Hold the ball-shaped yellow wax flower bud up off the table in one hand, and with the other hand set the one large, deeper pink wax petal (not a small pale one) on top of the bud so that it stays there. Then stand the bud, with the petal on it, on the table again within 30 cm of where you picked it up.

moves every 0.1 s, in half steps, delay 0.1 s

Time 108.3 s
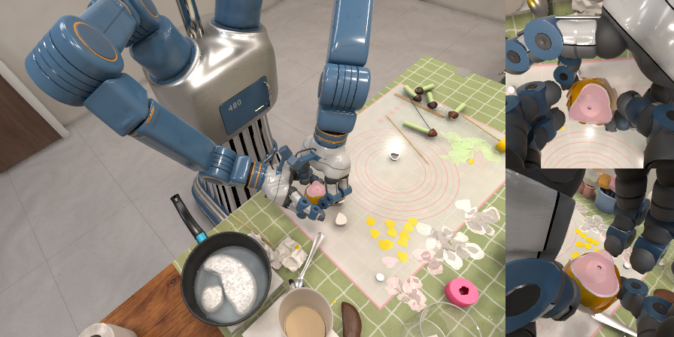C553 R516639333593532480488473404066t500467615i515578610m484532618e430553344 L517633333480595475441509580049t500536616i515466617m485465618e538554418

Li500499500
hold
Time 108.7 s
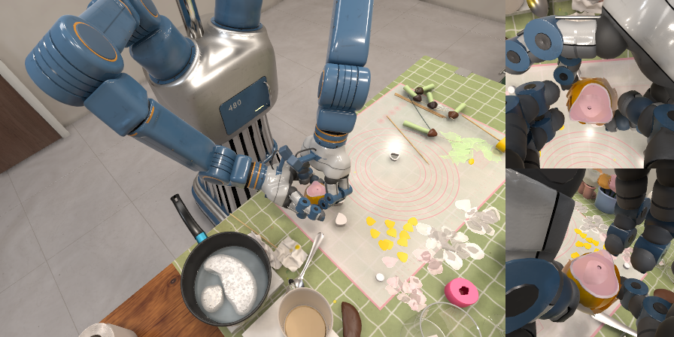C553 R516639333593532480488473404066t500467615i515578610m484532618e430553344 L517633333480595475441509580050t500537616i515465617m485464617e538554418

L501462510
L504448522
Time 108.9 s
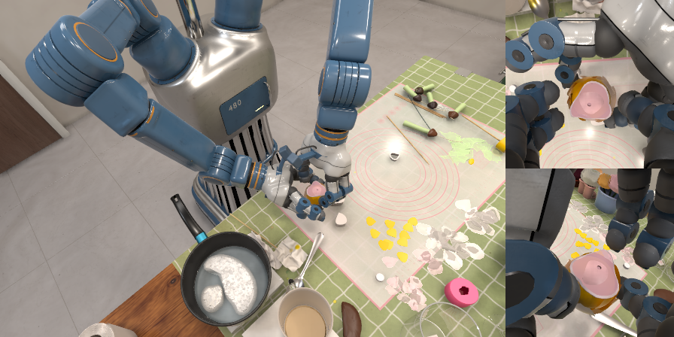C553 R516639333593532480488473404066t500467615i515578610m484532618e430553344 L517630333480595475441509580050t500537616i515465617m485464617e537552419

L509444539
R492504493500504500500 L512450553
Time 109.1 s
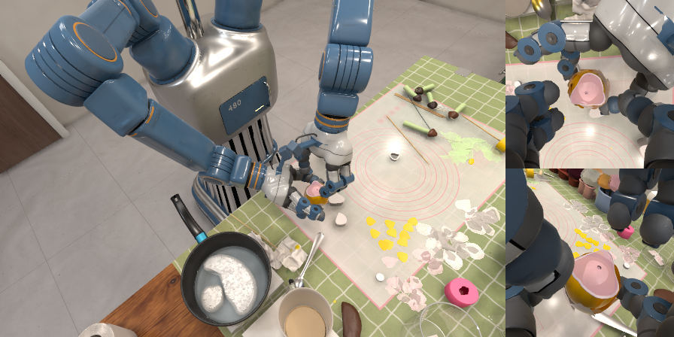C553 R516639333593532480488473404066t500467615i515578610m484532618e430553344 L518624337481595474441510580050t500537616i515464617m485464617e538548421

R483512487500508500500 L513460561
R477526482500516500500e490524493 L513468563
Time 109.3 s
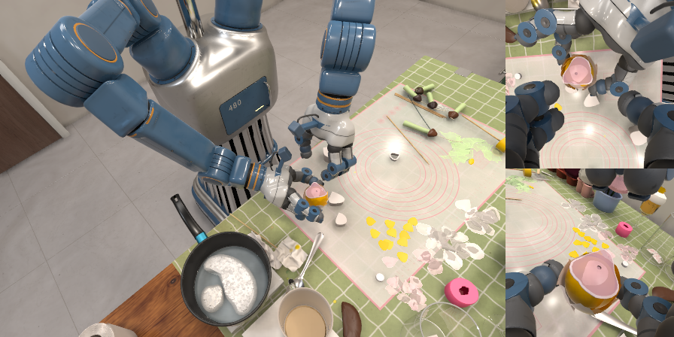C553 R515640332592532478486473405066t500467615i515578610m484532618e430553344 L519619343481595474441510580050t500537616i515464617m485464617e541542427

R475540480500524500500 L513476559
R479550482500528500500 L510484549
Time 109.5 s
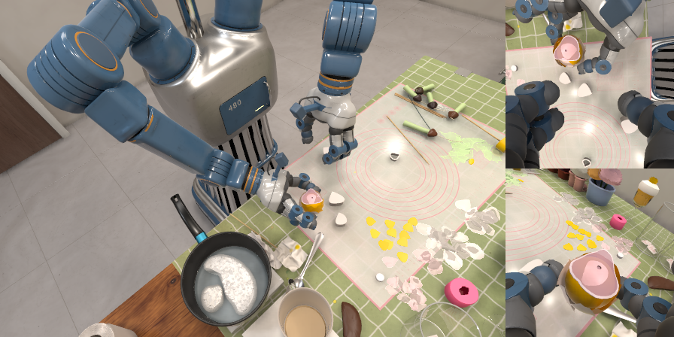C553 R512644330590532471479473406066t500467615i515578610m484532618e429556343 L521616350481595474441510580050t500537616i515464617m485464617e544537433

R485554487500528500500 L507490537
R489554493500524502500 L505496518
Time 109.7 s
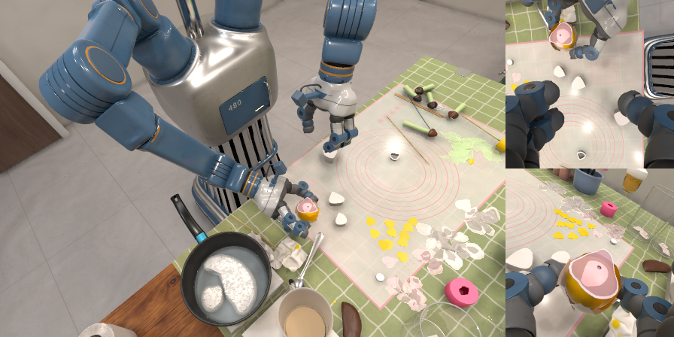C553 R510650328587532462469473409066t500467615i515578610m484532618e430561342 L522614355481595474441510580050t500537616i515464617m485464617e545534438

R494548498498520502500 L502498506
R498538498
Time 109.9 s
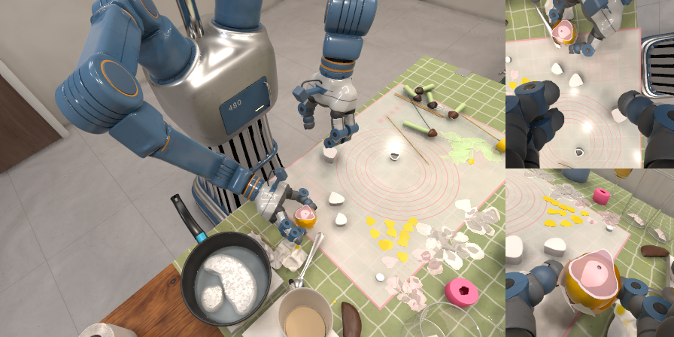C553 R509656328583533454462473412066t500467615i515578610m484532618e432567342 L522614356480595474441510580050t500537616i515464617m485464617e546532440

R498530500
R498522500
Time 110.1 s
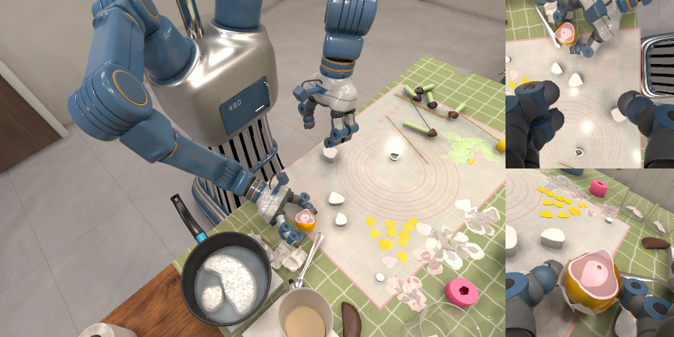C553 R509660327581532452459472413066t500467615i515578610m484532618e434571342 L522614356480595475441509580050t500537616i515464617m485464617e546532440

R498514500
R500508500
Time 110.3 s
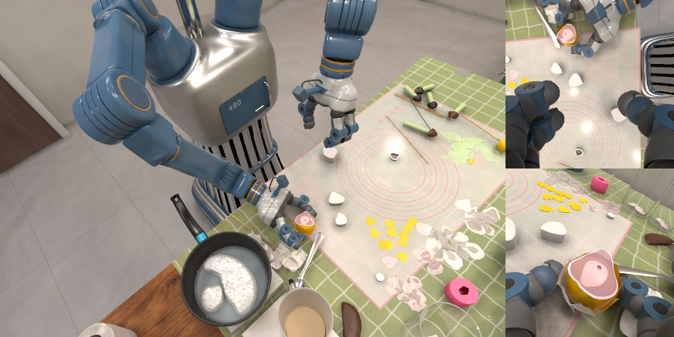C553 R509662327581532452459472413066t500467615i515578610m484532618e434574342 L522614356480595475441509580050t500537616i515464617m485464617e546532440

R500502502e494510500
hold
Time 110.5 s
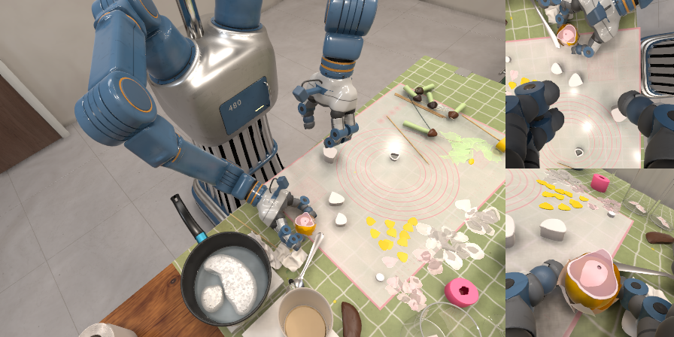C553 R509663327581532452460472413066t500467615i515578610m484532618e434575342 L522614356480595475441509580050t500537616i515464617m485464617e546532440

hold
hold
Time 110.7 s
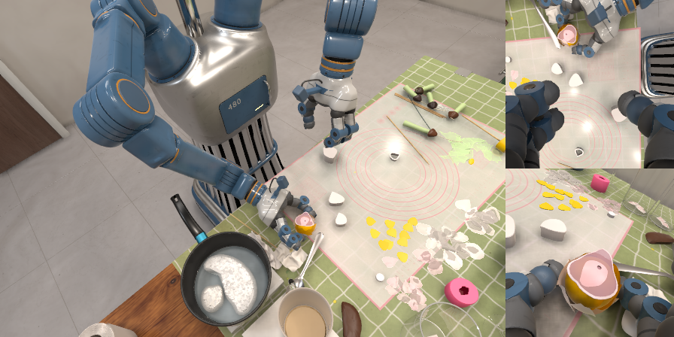C553 R509663328581532452459472413066t500467615i515578610m484532618e433575342 L522614356480595475441509580050t500537616i515464617m485464617e546532440

hold
hold
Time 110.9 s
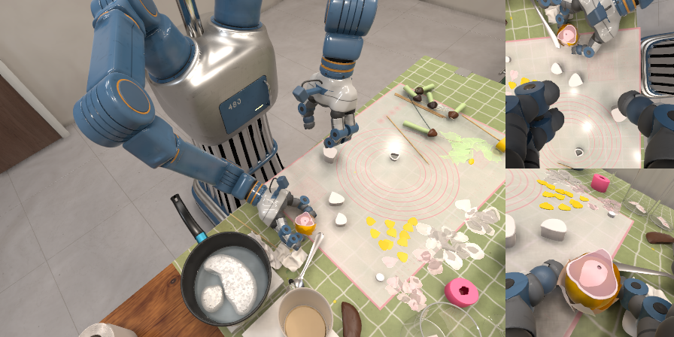C553 R509663328581532452460472413066t500467615i515578610m484532618e433575342 L522614356480595475441509580050t500537616i515464617m485464617e546532440

hold
R500496500
hold
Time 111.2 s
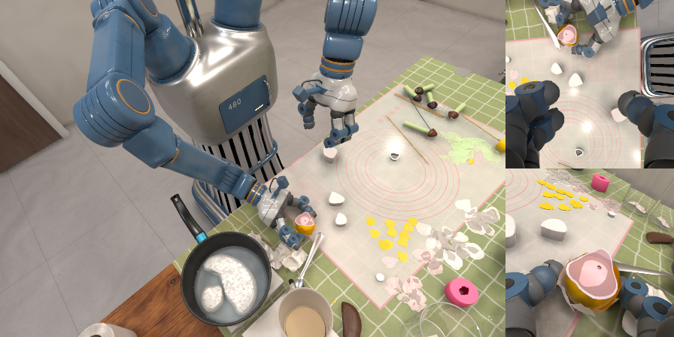C553 R509663328581532452460472413066t500467615i515578610m484532618e433575342 L522614356480595475441509580050t500537616i515464617m485464617e546532440

hold
hold
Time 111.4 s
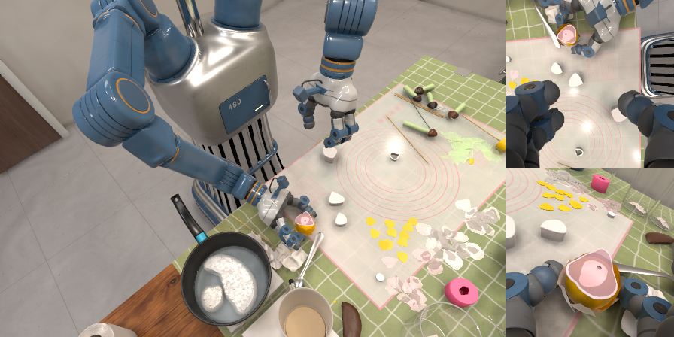C553 R509662327581532452460472413066t500467615i515578610m484532618e433575342 L522614356480595475441509580050t500537616i515464617m485464617e546532440

Rt500491501i500503499m500507501
Rt500489502m500508501
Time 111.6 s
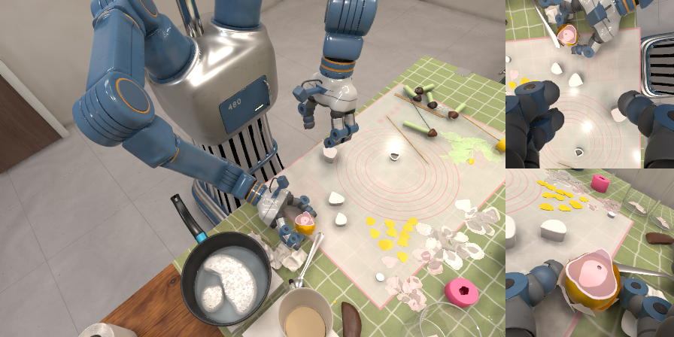C553 R509662327581532452460472413066t500467615i515578610m484532618e433575342 L522614356480595475441509580050t500537616i515464617m485464617e546532440

Rt500489502
Rt500490500i500503498m500506500
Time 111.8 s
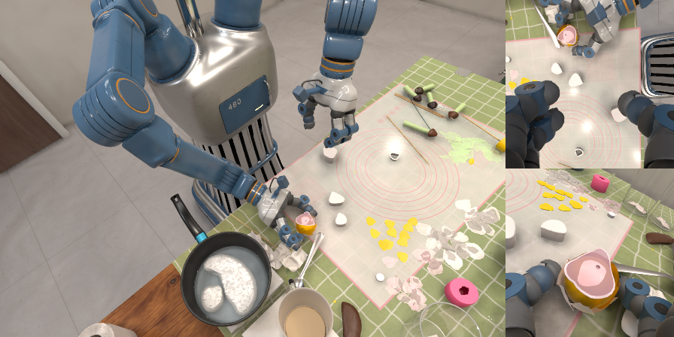C553 R509662327581532452460472413074t500462616i515580610m484536618e433575342 L522614356480595475441509580050t500537616i515464617m485464617e546532440

Rt500493499m500505499
Rt500496499i500502499m500505499
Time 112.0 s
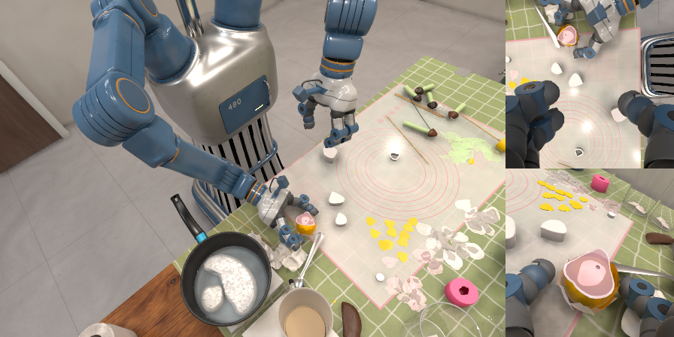C553 R509662327581532452460472413082t500456617i515581609m484539619e433575342 L522614356480595475441509580050t500537616i515464617m485464617e546532440

Rm501505499
Rm501505499
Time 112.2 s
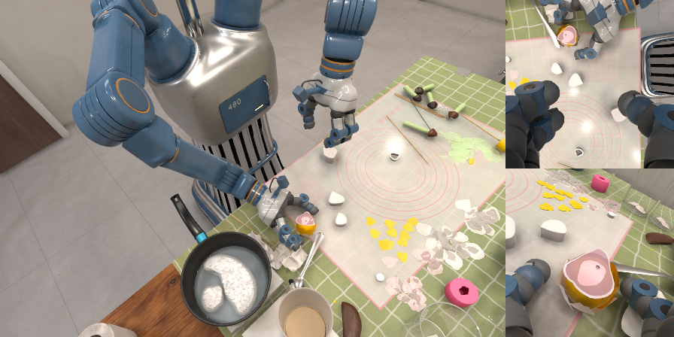C553 R509662327581532452460472413087t500452616i515582609m484542618e433575342 L522614356480595475441509580050t500537616i515464617m485464617e546532440

hold
Rm500502500
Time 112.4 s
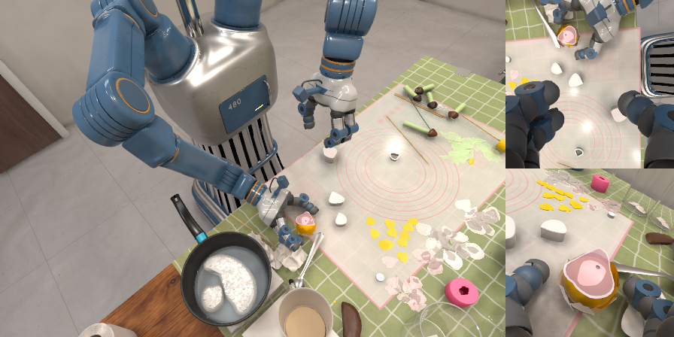C553 R509662327581532452460472413089t500452616i515583608m485544618e433575342 L522614356480595475441509580050t500537616i515464617m485464617e546532440

hold
hold
R485494509
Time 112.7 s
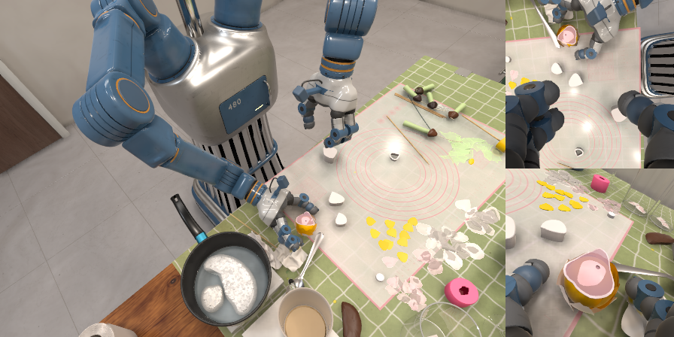C553 R509662327581532452460472413090t500452616i515583608m485546618e433575342 L522614356480595475441509580050t500537616i515464617m485464617e546532440

R469486518
R454476526
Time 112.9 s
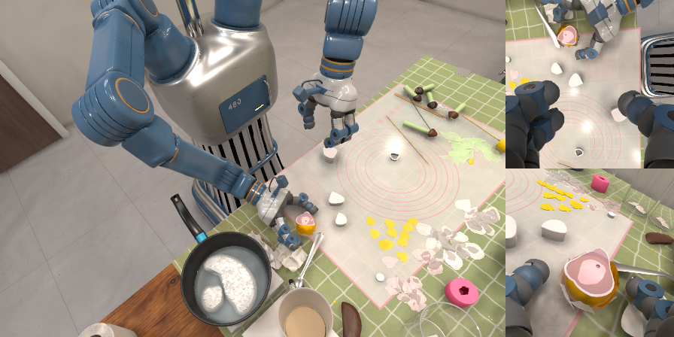C553 R508662328581532452460472413091t500452616i515583608m485546618e433574342 L522614356480595475441509580050t500537616i515464617m485464617e546532440

R445466534
R443458536500500498500
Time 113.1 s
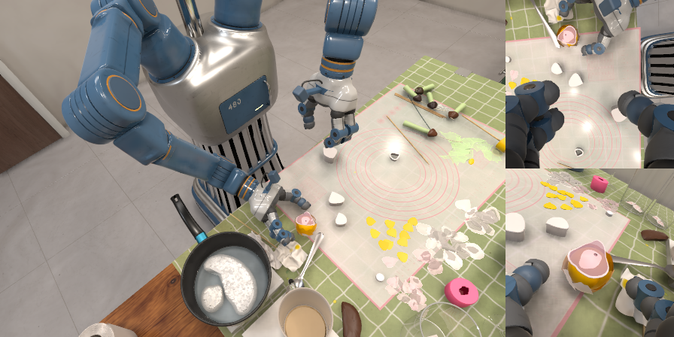C553 R503659331581533452459472413091t500452616i515583608m485546618e430571342 L522614356480595475441509580050t500537616i515464617m485464617e546532440

R445454534
R452454528e462460501
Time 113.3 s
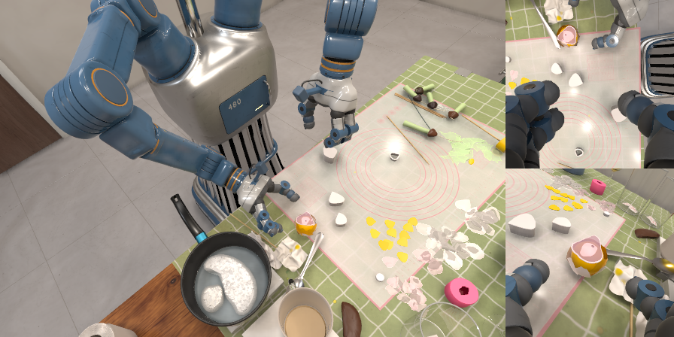C553 R496655335581532452459473413091t500452616i515583608m485546618e426567341 L522614356480595475441509580050t500537616i515464617m485464617e546532440

R462456521500500500500e466462503
R473464516
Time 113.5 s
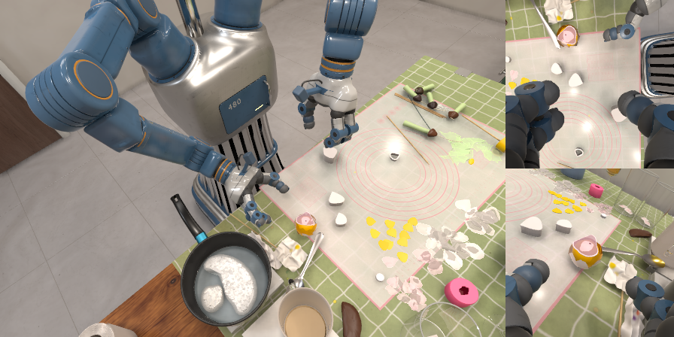C553 R491650338581532452459473413091t500452616i515583608m485546618e422562341 L522614356480595475441509580050t500537616i515464617m485464617e546532440

R481474513
R491486507
